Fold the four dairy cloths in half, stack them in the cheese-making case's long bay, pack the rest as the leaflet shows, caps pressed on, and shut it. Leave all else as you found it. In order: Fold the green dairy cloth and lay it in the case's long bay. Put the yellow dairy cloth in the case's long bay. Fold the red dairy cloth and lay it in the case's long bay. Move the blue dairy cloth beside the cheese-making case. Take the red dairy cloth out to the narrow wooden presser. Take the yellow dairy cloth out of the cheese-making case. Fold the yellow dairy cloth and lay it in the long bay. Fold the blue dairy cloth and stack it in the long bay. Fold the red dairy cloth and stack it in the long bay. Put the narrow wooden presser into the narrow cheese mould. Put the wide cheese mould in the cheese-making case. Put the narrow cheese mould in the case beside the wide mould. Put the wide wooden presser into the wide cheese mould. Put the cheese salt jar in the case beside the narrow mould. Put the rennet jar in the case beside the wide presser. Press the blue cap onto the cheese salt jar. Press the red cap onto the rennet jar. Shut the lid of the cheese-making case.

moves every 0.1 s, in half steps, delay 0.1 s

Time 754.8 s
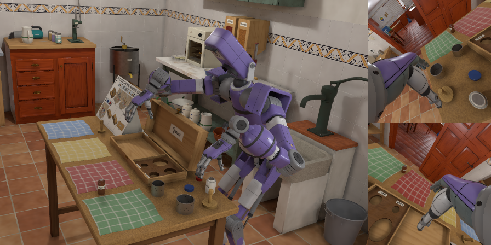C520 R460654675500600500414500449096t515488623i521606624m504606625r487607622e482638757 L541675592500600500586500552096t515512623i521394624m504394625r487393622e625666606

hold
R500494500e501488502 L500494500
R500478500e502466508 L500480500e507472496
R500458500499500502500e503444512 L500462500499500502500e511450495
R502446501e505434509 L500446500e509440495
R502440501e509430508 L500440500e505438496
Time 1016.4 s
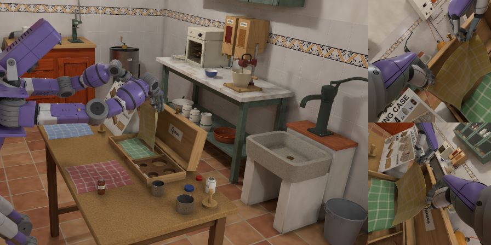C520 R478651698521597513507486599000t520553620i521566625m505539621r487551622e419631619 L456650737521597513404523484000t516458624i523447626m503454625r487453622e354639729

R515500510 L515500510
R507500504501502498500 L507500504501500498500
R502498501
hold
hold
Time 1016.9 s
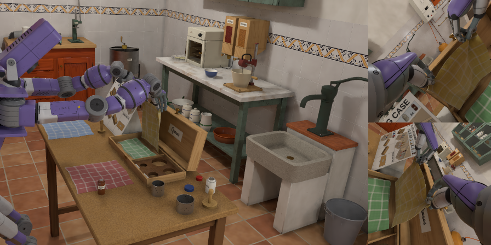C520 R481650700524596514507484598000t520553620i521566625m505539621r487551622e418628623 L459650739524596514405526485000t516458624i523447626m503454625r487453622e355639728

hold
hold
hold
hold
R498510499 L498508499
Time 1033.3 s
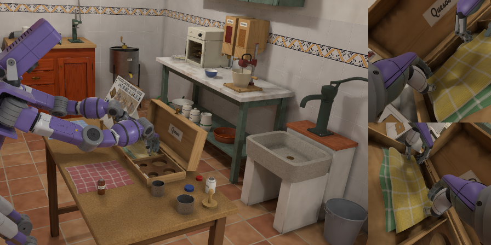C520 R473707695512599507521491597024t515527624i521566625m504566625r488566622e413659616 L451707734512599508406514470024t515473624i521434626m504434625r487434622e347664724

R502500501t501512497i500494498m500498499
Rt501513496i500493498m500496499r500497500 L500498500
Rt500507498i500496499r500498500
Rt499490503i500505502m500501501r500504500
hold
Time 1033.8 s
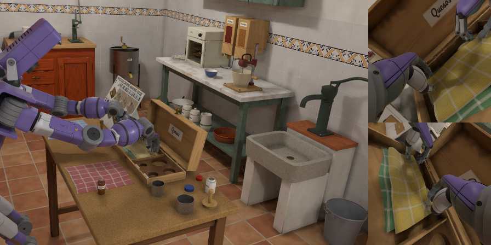C520 R474707695512599507521491597007t516540621i521560623m504563624r488562622e413659616 L451707735512599508406514470023t515472624i521434626m504434625r487434622e347664724

hold
hold
Rt500499500r500501500
hold
R500498500 L500498500
R500488500499500502500 L500488500498500501500
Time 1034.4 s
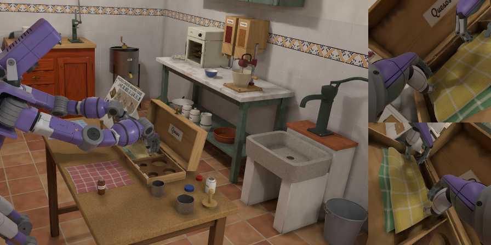C520 R474707695512599507521491597022t515528625i521566626m504565625r488566621e413659616 L451707735512599508406514470023t515472624i521434626m504434625r487434622e347664724

R500474500499500504500 L500474500497498503500
R496464499497506505500 L498464499497498505500
R493462496497514505500 L494460495497496505500
R488462495500520506500 L490462495497494505500
R486468494500524506500 L487468491497492503500
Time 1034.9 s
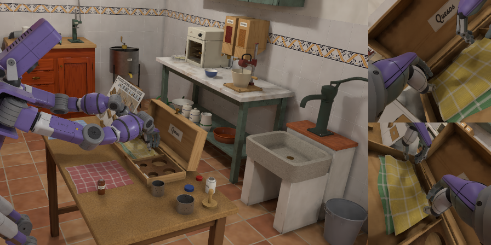C520 R473699695509599505528493596023t515528625i521566626m504565625r488566621e415657615 L450699734508599506406510467023t515472624i521434626m504434625r487434622e348661725

R486470494499524504500e507500475 L487470491497492503500
R485470492499526504500 L485470492497492505500
R485472490499526504500 L485472490497492505500
R482480489499526504500 L484478488497492503500
R481484485499526504500 L481484487497492503500
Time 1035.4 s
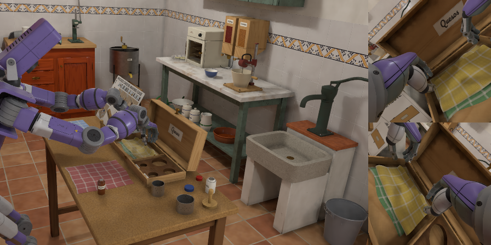C520 R468691693505600503549495587023t515528625i521566626m504565625r488566621e416658608 L446691731505600504408506460023t515472624i521434626m504434625r487434622e348659726

R482488480499526504500 L478488483499494502500e490498509
R481490478499526502500 L478490482499496502500e491498511
R481492478499526502500 L480492481499496502500
R479492479499526502500 L480492481497494503500
R481490478499526502500 L480490481499494502500
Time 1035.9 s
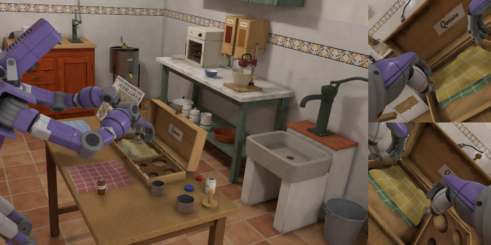C520 R463688687503600501569497572023t515528625i521566626m504565625r488566621e416661603 L440688727503600502411504455023t515472624i521434626m504434625r487434622e345660729

R481492478499524504500 L478492482499496502500
R481492478499524504500 L478494482499496502500
R484492480499524502500 L481494485499496502500
R485494484499520502500 L483494486499496502500
R490496488499514502500 L489494491499496502500
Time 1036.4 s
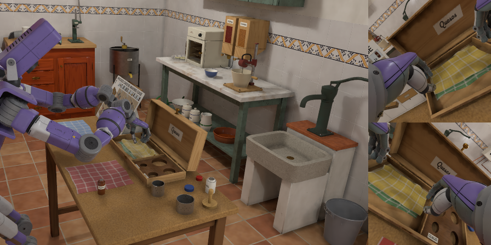C520 R458686682501600501584499555023t515528625i521566626m504565625r488566621e415663600 L435686722501600501413502451023t515472624i521434626m504434625r487434622e343661729

R494498493498510501500 L492496494
R497498497
hold
hold
hold
R499502484t500495500i500505500m500505500r500505500 L499502482t500505500i500495500m500494500r500494500
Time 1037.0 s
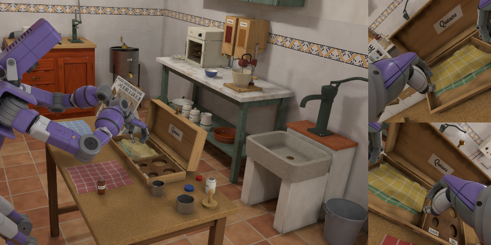C520 R457685680500600500587500550023t515528625i521566626m504565625r488566621e415663600 L433685721500600501413501450023t515472624i521434626m504434625r487434622e343661729

R497506461t500489500i500511500m500511500r500510500 L497506463t500511500i500489500m500489500r500489500
R497510434501502502500r500510500 L497508440499502502500t500510500
R496512418e496506422 L496510424
R496512409e492502411 L495512414
R494512404499502502500 L494514410
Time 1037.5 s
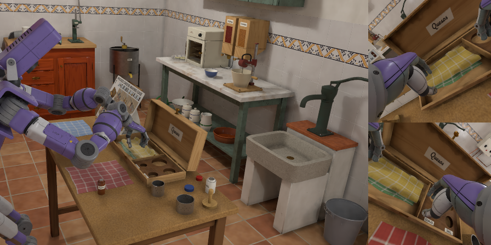C520 R456687668500600500587500549043t515518625i521576626m504576625r488577621e414665588 L433687710500600500413500451044t515482624i521423626m504423625r487423622e345664726

R494514402 L494512410499502502500
R496514401 L494514408
R495520406499500502500 L495520412e522512462
R494526410499502502500 L493528414500502500500
R492536425 L492534429
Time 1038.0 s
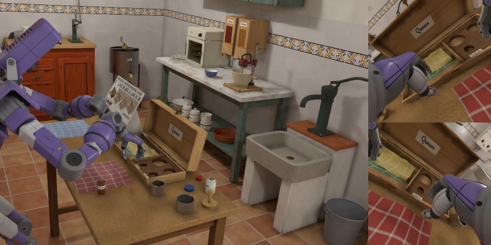C520 R455691642499600500588501548044t515517625i521577626m504576625r488577621e408665563 L431691686499600500413499451045t515483624i521423626m504423625r487423622e351668715

R493542442 L491542442
R494536460 L494538460
R496524474 L496526474
R498514488 L498514488
hold
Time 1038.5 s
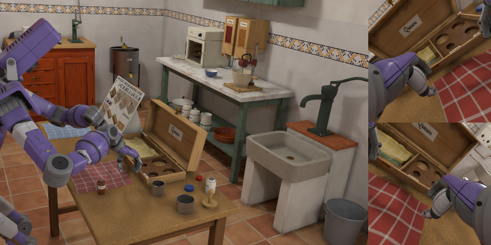C520 R453700628498600499588502548044t515517625i521577626m504576625r488577621e401662549 L429700672499600500412499452045t515483624i521423626m504423625r487423622e352673708

R500500500
hold
R500500500
R500506500 L500504500
R500512500 L500512500
R498520501 L500522500
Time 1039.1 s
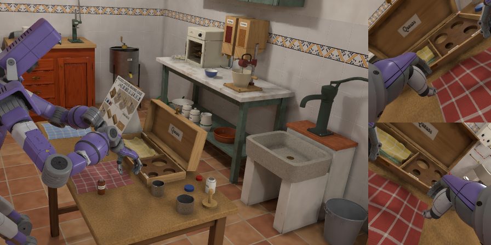C520 R453701628498600499588502547044t515517625i521577626m504576625r488577621e401662548 L429701671499600500412499452045t515483624i521423626m504423625r487423622e352673707

R498526501 L500526500
R498530501 L499530498
R500530500 L499530498
R500530500 L499530498
R499530502 L500528500
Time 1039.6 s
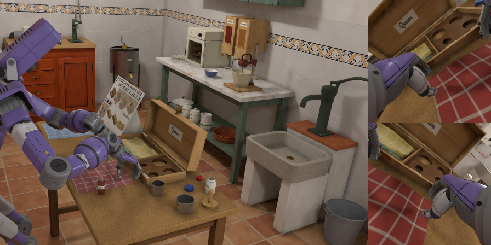C520 R452707628498600499588502547044t515517625i521577626m504576625r488577621e399665548 L429707671499600500412499452045t515483624i521423626m504423625r487423622e350676707

R499522502 L501522502
R502514499 L501516504499500502500
R502510499 L501512504
Lm500496501
hold
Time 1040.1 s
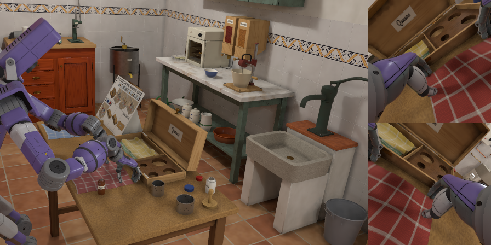C520 R452711628499600500588501548044t515517625i521576625m504576625r488577621e398666549 L429711671500600500412500452044t515483624i521423626m504426625r487423622e349678706

Ri500502500
Rt500504500i500498500m500498500r500497500 Lt500497500i501503500m500502500r500503500
Rt500506500i500495500m500495500r500495500 Lt500495500i500505500m500505500r500505500
Ri500496500 Lm500505500r500505500
Rt500502500i500495500m500495500r500495500 Li500506500m500505500r500505500
Ri500495500m500495500r500495500 Lt500495500i500506500m500505500r500505500
Rr500495500 Lt500495500i500507500m500505500r500505500
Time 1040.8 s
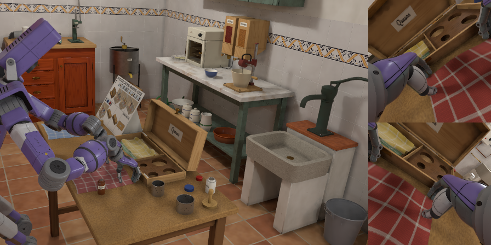C520 R452711628499600500588501547041t515516625i521575626m504571625r488571621e398666549 L429711671499600500412499452038t515481625i521425626m504431626r487429622e349677706

Ri500494499m500495500r500495500 Lt500495500i500507500m500505500r500506500
Ri500494499m500495500r500495500 L498510501t500495500i500508500m500506500r500506500
Rr500495500 Lt500495500i500509499m500506500r500506500
Ri500496500m500495500r500495500 Lt500494500i500510499m500506500r500506500
Rt500501500i500497501m500495500r500495500 Lt500494500i500511499m500506500r500506500
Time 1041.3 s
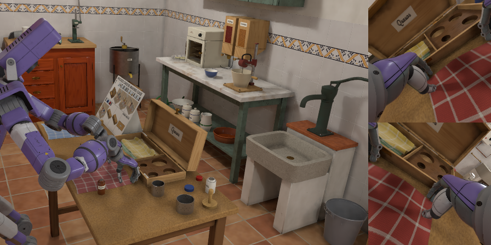C520 R452711628498600500588502547035t515517625i521569625m504564625r488563622e398666549 L429711671500600499412500452025t515474625i521428627m504439626r487438622e349677706

Ri500496501m500495500r500495500 Lt500494500m500506500r500506500
Ri500495500m500495500r500495500 Lt500494500i499512499m500506500r500506500
Ri500493500m500495500r500495500 Lt500494499i499513498m500506499r500506500
Ri500493500m500495500r500495500 Lt500494500i499514498m500506500r500506500
Ri500492500m500495500r500495500 Lt500495500i500516498m500506500r500506500
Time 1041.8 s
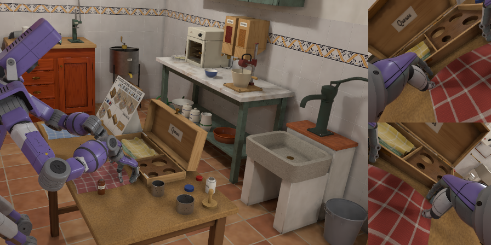C520 R453711628499600500588500547029t515517625i521566626m504557626r488556622e398666549 L430711672500600499412500452011t515465624i521430628m504448626r487447622e349677706

Ri500490499m500495500r500495500 Lt500495500r500505500
Ri500489499m500495500r500495500 Lt500493499i500517497
Ri500487498m500494500r500495500 Lt499493499i499515497
Ri500486498m500495500 Lt499497499i499510498
Ri499485497 Lt499494498i499505498m500504498
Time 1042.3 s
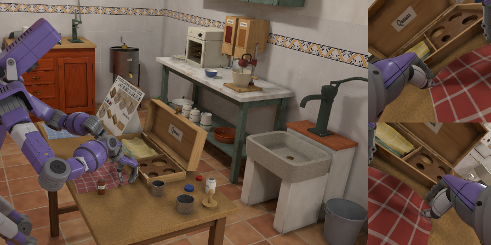C520 R453711628500600501588500547023t515518625i522562628m504549626r487548622e398666549 L429711671499600499412499452001t516463626i522444627m504450627r487453622e349677706

Ri499485496m500498499 Lt501482494i499511496m501507496
Rt501518497i498484495m500496498 Lt503470488i498517493m501510495
Rt502530493i499486494m501492496 Lt504463482i498522490m502512493
Rt504537487i498485492m501489494
Rt503530489i498485493
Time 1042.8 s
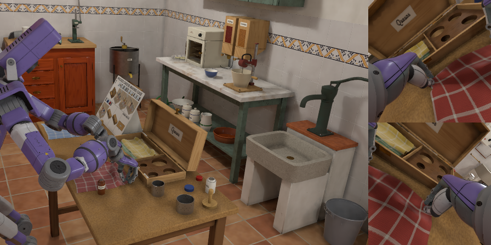C520 R453711628499600500588501548000t516531623i522544623m505547625r488547622e398666549 L429711671499600499412499452000t516458624i521445626m502453625r487453622e349677706

R497510497 Lt503469484
Rt503523491i497484492 Lm503509495
Rt503522491i498484492
hold
Rt503522490
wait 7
R498508494t503518492i498488494m501494496r500503500
R498504494t501502499i500504500m500510500r499511501
R498500494499500498500t500483503i501525503m499524501r499527501
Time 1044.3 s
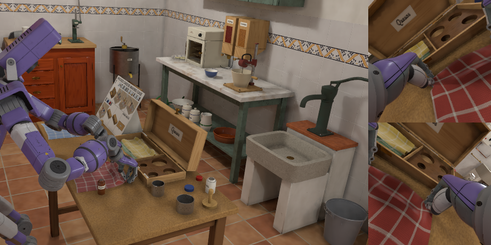C520 R452711628499600500588501548000t516540621i521546624m504547626r488547622e398666549 L429711671499600499412499452000t517457624i522445626m503454625r487453622e349677706

R498496494t499475503i500527501m499531501r499528500
R498492494501502498500t499475503i499529500m499522500r501520499
R495488497501502498500t499487501i498515499r501509499
R496488499i499506499m500502499e502488491
R498488499501500498500
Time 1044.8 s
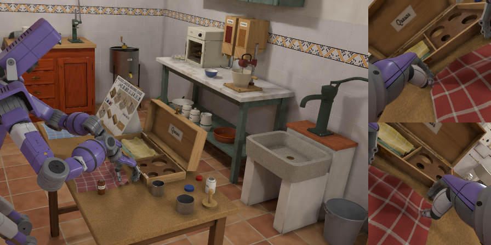C520 R451709627501600500588499547047t515516624i521578625m504578626r487578622e398665547 L429711671499600499412499452000t517457624i522445626m503454625r487453622e349677706

R497490497i500499500
R497494497
R499494498
R500496500
hold
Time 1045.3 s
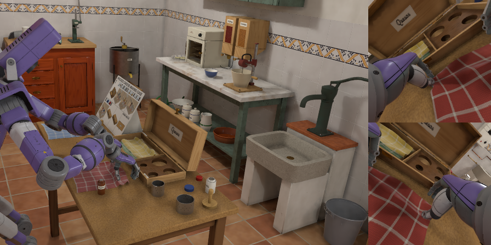C520 R451707627502600501588498547048t515515625i521578625m504578625r487579622e398663545 L429711671499600499412499452000t517457624i522445626m503454625r487453622e349677706

hold
R500504500t500501500r500499500
R500508500t501506500i500497500m500498500
R500514500t500502500i500498500m500499500
R500518500t500505500i500497500m500498500r500499500
R500520500t500499500i500501500m501500500
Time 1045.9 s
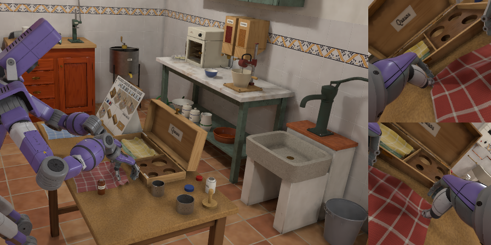C520 R451708627502600501588498547043t515518625i521576625m504577625r487578622e397664545 L429711671499600499412499452000t517457624i522445626m503454625r487453622e349677706

R501518502i500501500m501500500
R501514502m500501500
R500510500
Rm499500500
Rt501499500
hold
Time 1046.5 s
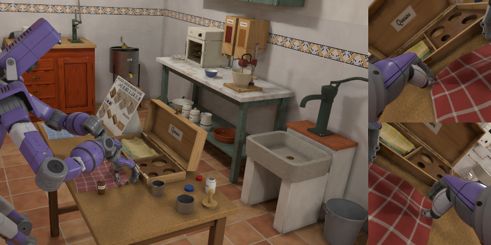C520 R451711627502600501588498547044t515518624i521577625m504577625r487577622e397665546 L429711671499600499412499452000t517457624i522445626m503454625r487453622e349677706

R500510500
Rt501502500i500497500m500497500r500497500
Rt500504500i500495500m500495500r500495500
Ri500495500m500495500r500495500
R500510500500500500500t500504500i500495500m500495500r500494500
Rt501504500i500495500m500495500r500494500
Rt501504500i500495500m500495500r500494500
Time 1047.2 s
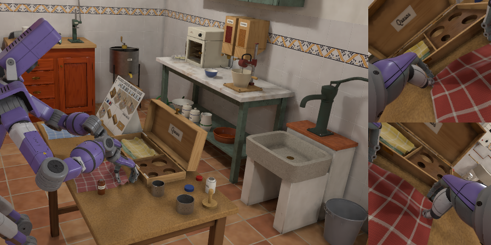C520 R450711627501600501588499547037t514518624i521571625m504571625r487571622e397665546 L429711671499600499412499452000t517457624i522445626m503454625r487453622e349677706

Rt501500500i500495500m500495500r500494500
Ri500495500m500495500r500494500
Ri500495500m500495500r500494500
Ri500495500m500495500r500494500
Ri500495500m500495500r500494500
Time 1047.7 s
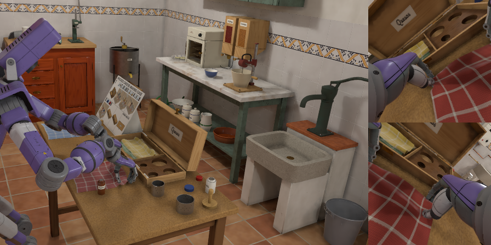C520 R451711627501600501588499547030t514518624i521563626m504563625r487561622e397665546 L429711671499600499412499452000t517457624i522445626m503454625r487453622e349677706

Ri500494500m500494500r500494500
Ri500494500m500494500r500494500
Ri500494500m500494500r500494500
Ri500492499m500494499r500494500
Ri500491499m500494500r500494499
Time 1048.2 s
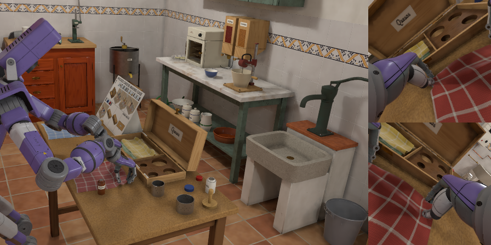C520 R451711627502600501588498547024t514517624i521558627m504554626r487552622e397665546 L429711671499600499412499452000t517457624i522445626m503454625r487453622e349677706

Ri500495499m500494500
Ri500497498m500495500
Rt501518498i499488496m501496498r500499500
Rt502530493i499486494m501493496
Rt503537488i498482491m501490494
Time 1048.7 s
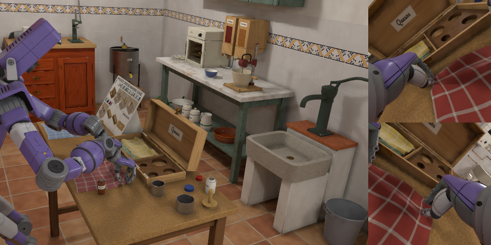C520 R451711627502600501588498547010t515522624i521546624m504548625r487547621e397665546 L429711671499600499412499452000t517457624i522445626m503454625r487453622e349677706

Rt504534488i498486492m501491496
hold
Rt505528489
Rt505528489
hold
hold
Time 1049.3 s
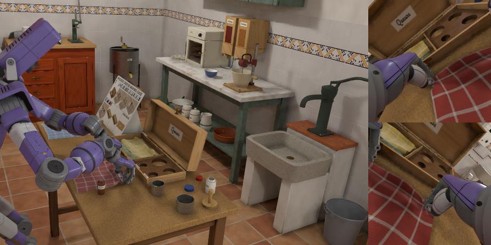C520 R450711627502600501588498547000t513534623i520540621m503545624r487547621e397665546 L429711671499600499412499452000t517457624i522445626m503454625r487453622e349677706

Rt505528488
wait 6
R501504498t505524490i499493496m502496497r500503501
R503502497t503508497i501511503m500509501r499511501
R504498499499500502500t502488501i502532506m500526502r498527501
R504494501t502480502i502535504m499529501r499527500
R502490501t501478503i500528501m501524500r501519499
R502488501t500488501i499519498r502509499
R504488501498500501500i499506499m501504499
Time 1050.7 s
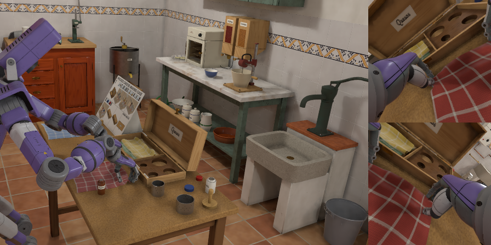C520 R451710627500600500588500547040t515519624i522574626m503575626r486575622e397665546 L429711671499600499412499452000t517457624i522445626m503454625r487453622e349677706

R504490501i500501500
R503492503501500502500i500498500
R503492503i500498500
R502494501
R502496499
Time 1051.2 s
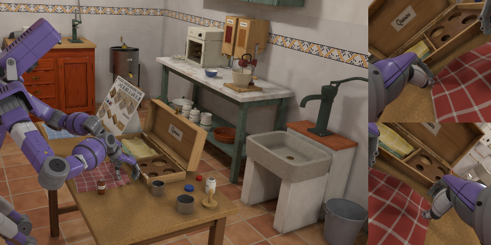C520 R451707627500600500588500547049t515515624i521579625m504578625r488578622e399664547 L429711671499600499412499452000t517457624i522445626m503454625r487453622e349677706

hold
hold
hold
R500506500t500501500r500497500
R500510500500502500500t500509499i500495500m500498500
R501516502t500502500i500498500r500498500
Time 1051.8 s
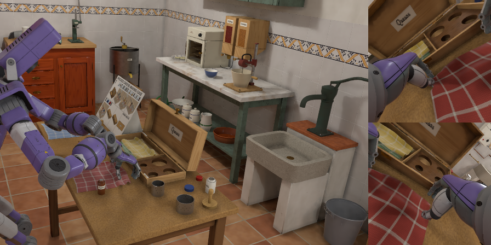C520 R452707627500600500588500547048t515515624i521578625m504578625r488578622e399664547 L429711671499600499412499452000t517457624i522445626m503454625r487453622e349677706

R499520502498504501500t500507499i500496500m500498500
R498522501t501516497i500491498m500494499
R498522501500504500500t500502500i500498500m500499500
R500518500t500494501i500502500
R498514501i500506501m500502501
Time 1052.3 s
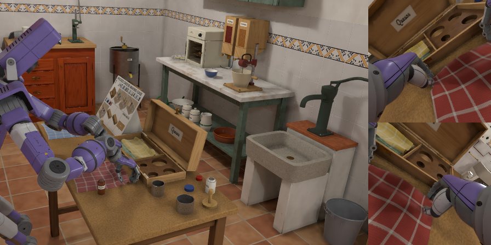C520 R451711627500600500590500544027t516529623i521569624m504573624r488576622e398666548 L429711671499600499412499452000t517457624i522445626m503454625r487453622e349677706

R498514501499500502500t500487502i500507501m500502501
R498514499t500486502i500507501m500502501
Rt500485502i500508501
Rt500484502m500503501
Rt500493502i500501501m500499501r500497500
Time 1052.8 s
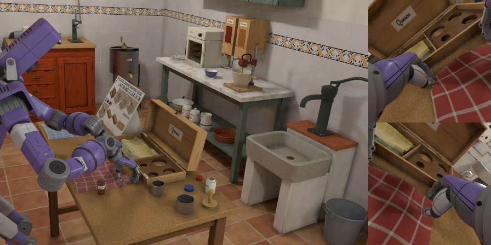C520 R451711628500600500590500544032t515526623i521572625m504574625r488576622e398666548 L429711671499600499412499452000t517457624i522445626m503454625r487453622e349677706

Rt500499502i500498501m500496501r500495500
Rt500501501i500497500r500495500
Rt500502501i500495500m500495500r500495500
Rt500504500i500494500m500494499r500495500
Rr500495500
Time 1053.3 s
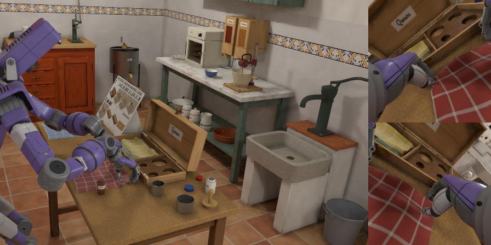C520 R452711628500600500590500544032t515526624i521571625m504573626r488570622e398666548 L429711671499600499412499452000t517457624i522445626m503454625r487453622e349677706

Rt500504500i500495500m500494500r500495500
Rt500504500i500494500m500495500r500495500
Rt501500500i500494500m500495500r500495500
Ri500492500m500494500r500495500
Ri500491499m500495500r500495500
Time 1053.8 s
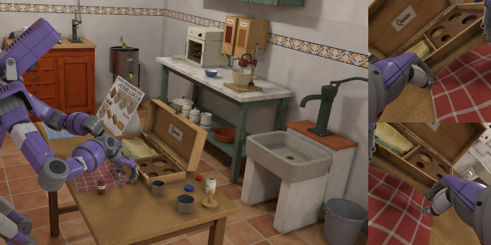C520 R451711628500600500590500544024t515527625i521567626m504564625r488563622e398666548 L429711671499600499412499452000t517457624i522445626m503454625r487453622e349677706

Ri500490499m500495500r500494500
Rt500501500i500489499m500494500r500494500
Rm500495500r500494500
Ri500487498m500494500r500494500
Ri500491498m500494500r500494500
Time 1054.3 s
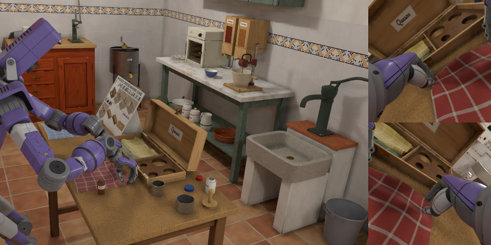C520 R452711628501600501590499544018t515527625i521563628m504556626r488554622e398666548 L429711671499600499412499452000t517457624i522445626m503454625r487453622e349677706

Rm500494500r500495500
Rm500494499
Rt500510498i499485496m500498498
Rt502522494i498478493m501495497
Rt503532487i498471489m501493495
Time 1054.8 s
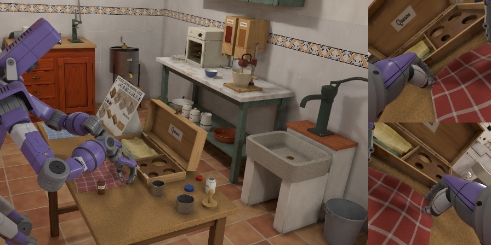C520 R452711628501600501590499543012t515529624i522562628m504549625r488547622e398666548 L429711671499600499412499452000t517457624i522445626m503454625r487453622e349677706

Rt503527488i498473489m501492496
Ri499479491
hold
Rt503519491i499478490m500493497
hold
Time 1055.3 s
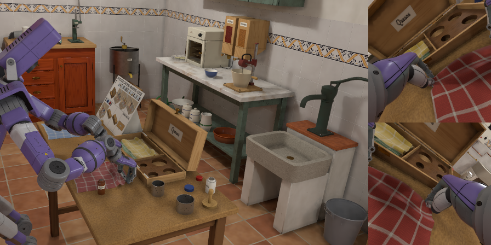C520 R452711628500600501590499544000t516545620i520552626m505545623r488547622e398667548 L429711671499600499412499452000t517457624i522445626m503455625r487453622e349677706

Rt503520490i498478489m501493497
Rt503520490i498477489
Ri497477489
R500500500500500500500t503520490 L502500499500500500500
hold
Rt503521489 L500502500
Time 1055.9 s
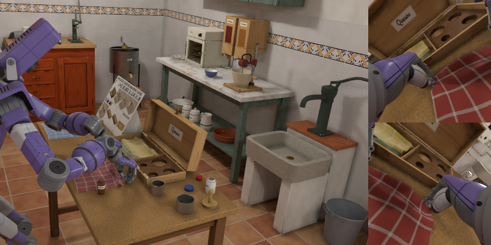C520 R452711628500600500590500543000t515545621i522550626m504542623r488547622e398666548 L429711671499600499412499452000t517457624i522445626m503454625r487453622e349677706

R500502500
hold
R500500500t503517492i497482491m501498498r500502500
R500498500t501498501i499500500m500513503r499511501
R498494499t500475504i501524502m498532505r498529502
R497490497t500468504i501530501m499536504r499530501
